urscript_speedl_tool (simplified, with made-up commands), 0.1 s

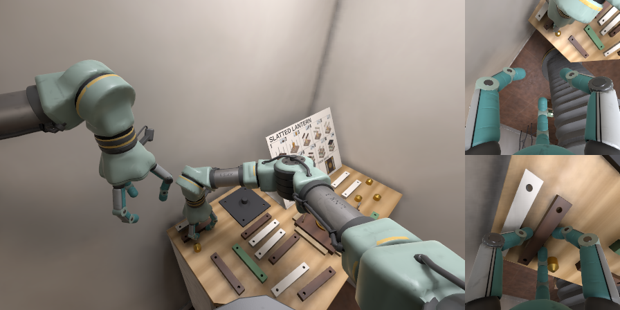R -113 649 412, 0 100 0, 64 0 -77, 35, tips 0 -26 146, 22 13 146, -21 13 146. L -194 351 289, 0 100 0, 93 0 36, 63, tips 0 40 147, 34 -20 147, -34 -20 147. Base. Camera 665, 0 61 79, 100 0 0

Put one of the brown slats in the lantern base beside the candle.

right: speedl(in_tool([0.000, 0.000, 0.000, 0.00, 0.00, 0.00]), a=5)
right: rq_move(213)
right: set_thumb([0.000, 0.017, -0.006])
right: set_index([-0.018, -0.011, -0.003])
right: set_middle([0.019, -0.013, -0.006])
left: speedl(in_tool([0.000, 0.000, 0.000, 0.00, 0.00, 0.00]), a=5)
left: rq_move(141)
left: set_thumb([0.000, 0.000, 0.000])
left: set_index([0.000, 0.000, 0.000])
left: set_middle([0.000, 0.000, 0.000])
set_base([0.000, 0.000, 0.00])
